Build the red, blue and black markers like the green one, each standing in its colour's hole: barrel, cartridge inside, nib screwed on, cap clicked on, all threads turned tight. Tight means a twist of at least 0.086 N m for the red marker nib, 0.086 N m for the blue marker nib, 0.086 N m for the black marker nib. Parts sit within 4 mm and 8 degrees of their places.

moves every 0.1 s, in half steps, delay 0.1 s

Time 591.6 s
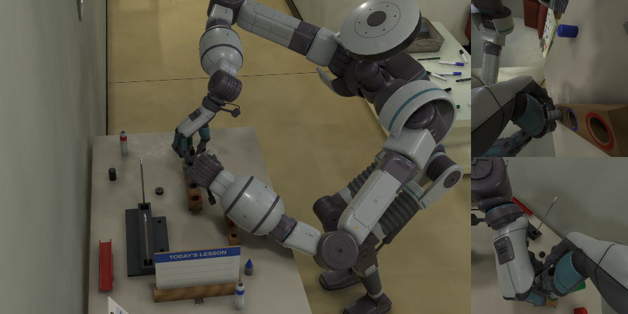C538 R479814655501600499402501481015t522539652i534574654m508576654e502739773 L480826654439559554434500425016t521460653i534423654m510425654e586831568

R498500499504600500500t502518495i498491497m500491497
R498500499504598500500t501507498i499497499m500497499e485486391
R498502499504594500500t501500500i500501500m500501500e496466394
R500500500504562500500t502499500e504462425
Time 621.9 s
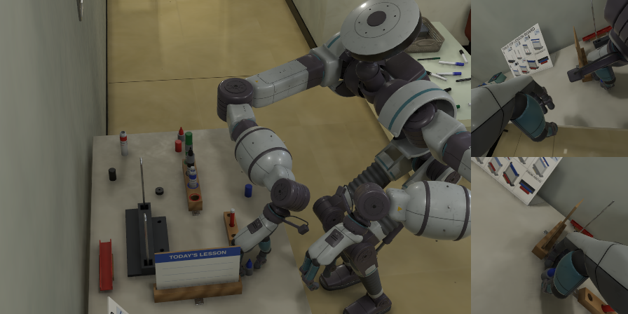C538 R524836556500600500405500468026t521535653i533582654m509582654e513773675 L569811526500600500580499559031t521467653i534416655m509416654e705761535

Rt500503500i500496500m500496500
R500500500t500503500i500496500m500496500
Rt500503500i500496500m500495500
Rt500499500i500496500m500501500
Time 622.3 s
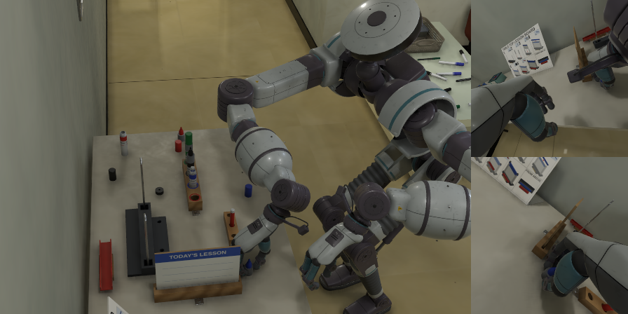C538 R524836556500600500405500469020t521537653i533577655m509578655e513773675 L569811526500600500580499559031t521467653i534416655m509416654e705761535

Rt500503499i500500499m500499499
Rt501510498i500498499m500497498
Rt502515496i499496498m499493498
R498490504500498500500t501509498i499496499m499496499
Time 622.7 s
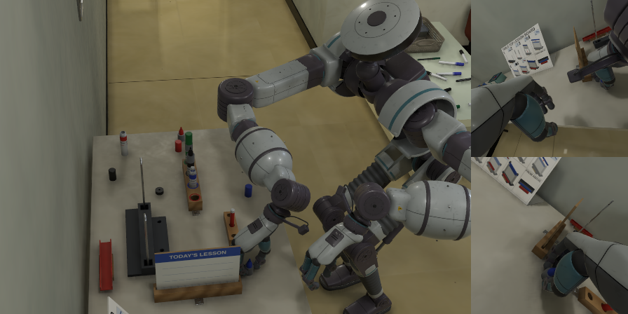C538 R524836556500600500405500469018t522539653i534577654m509578654e513773675 L569811526500600500580500559031t521467653i534416655m509416654e705761535

R496472509500496500500t500509498i499495499m499495499
R486454527500490500500m500495498
R473448552500482500500t500510498i499494499m500494498
R462448573500474500500t500512497i499493498m500493498
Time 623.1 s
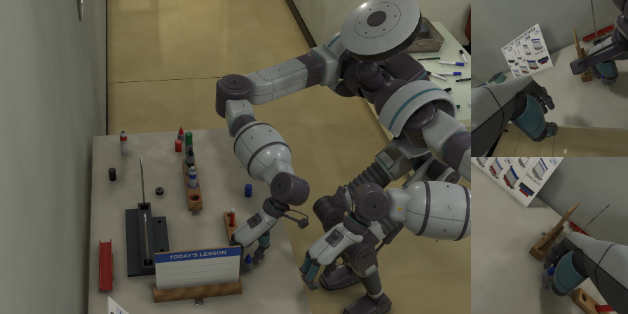C538 R522830560500600500407500463017t522539653i533577654m509577654e508768683 L569811526500600500580500559031t521467653i534416655m509416654e705761535

R453456587500472500500t500513496
R451462592500472500500t501515495i499492497m500493497
R453468593501472498500
R453468593501472498500m500492497
